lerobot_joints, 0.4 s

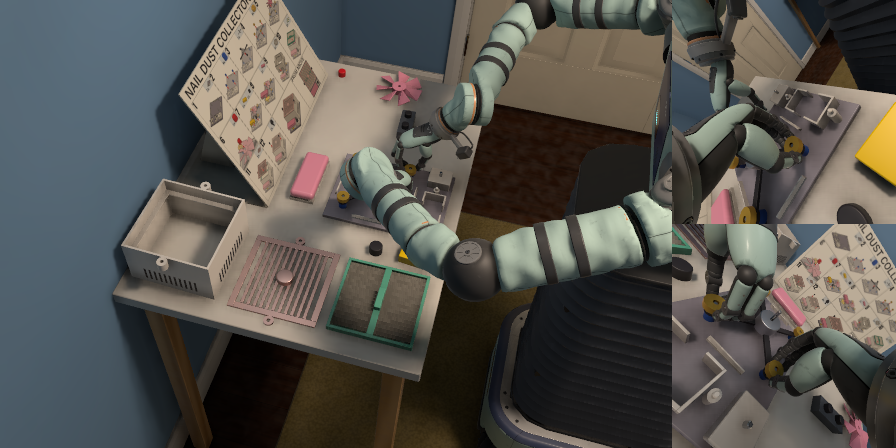R joints 66 38 -74 105 54 -89 108, 508 -53 46, 1 1 -100, 100 8 1, 14, tips 10 25 104, 22 53 106, 5 51 104. L joints 70 37 -67 72 129 -75 -51, 511 57 44, 0 0 -100, 31 95 0, 16, tips 14 -23 104, 19 -53 106, 6 -48 105. Torso joints 221. Base. Camera 368 988 1166, 17 -60 -78, -96 -28 1
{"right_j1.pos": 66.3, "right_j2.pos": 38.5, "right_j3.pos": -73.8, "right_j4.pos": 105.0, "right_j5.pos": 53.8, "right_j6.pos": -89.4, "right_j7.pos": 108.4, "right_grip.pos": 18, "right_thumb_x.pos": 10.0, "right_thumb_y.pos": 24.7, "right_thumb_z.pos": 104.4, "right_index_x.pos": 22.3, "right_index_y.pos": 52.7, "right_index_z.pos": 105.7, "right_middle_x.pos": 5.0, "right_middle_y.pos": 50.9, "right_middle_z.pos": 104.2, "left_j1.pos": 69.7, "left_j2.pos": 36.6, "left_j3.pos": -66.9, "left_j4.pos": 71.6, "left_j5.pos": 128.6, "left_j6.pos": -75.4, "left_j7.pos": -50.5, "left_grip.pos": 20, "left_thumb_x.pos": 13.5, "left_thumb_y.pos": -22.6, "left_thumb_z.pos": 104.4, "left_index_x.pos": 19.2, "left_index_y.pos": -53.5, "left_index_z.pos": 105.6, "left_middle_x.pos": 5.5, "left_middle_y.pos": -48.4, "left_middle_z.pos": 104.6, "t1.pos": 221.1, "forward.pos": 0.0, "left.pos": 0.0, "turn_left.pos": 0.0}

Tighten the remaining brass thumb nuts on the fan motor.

{"right_j1.pos": 66.4, "right_j2.pos": 38.3, "right_j3.pos": -73.7, "right_j4.pos": 104.7, "right_j5.pos": 54.2, "right_j6.pos": -89.8, "right_j7.pos": 108.4, "right_grip.pos": 25, "right_thumb_x.pos": 10.2, "right_thumb_y.pos": 21.3, "right_thumb_z.pos": 104.3, "right_index_x.pos": 22.5, "right_index_y.pos": 55.8, "right_index_z.pos": 105.5, "right_middle_x.pos": 5.0, "right_middle_y.pos": 54.2, "right_middle_z.pos": 104.0, "left_j1.pos": 69.8, "left_j2.pos": 36.6, "left_j3.pos": -67.0, "left_j4.pos": 71.7, "left_j5.pos": 128.5, "left_j6.pos": -75.4, "left_j7.pos": -50.4, "left_grip.pos": 27, "left_thumb_x.pos": 14.7, "left_thumb_y.pos": -20.5, "left_thumb_z.pos": 104.8, "left_index_x.pos": 18.0, "left_index_y.pos": -57.1, "left_index_z.pos": 105.9, "left_middle_x.pos": 5.5, "left_middle_y.pos": -52.1, "left_middle_z.pos": 104.8, "t1.pos": 221.1, "forward.pos": 0.0, "left.pos": 0.0, "turn_left.pos": 0.0}
